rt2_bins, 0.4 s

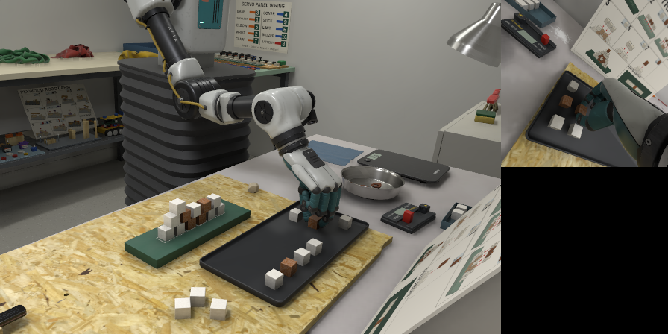R 650 -192 35, 1 0 -100, 100 10 1, 7, tips 15 30 125, 16 61 125, 7 43 74, -10 41 66, -21 39 59. Base. Camera 1059 -803 399, -65 67 -35, 70 71 6

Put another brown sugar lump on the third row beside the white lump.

0 123 120 154 128 128 128 255 128 133 126 129 125 126 128 128 124 128 128 126 129 129 126 128 128 128
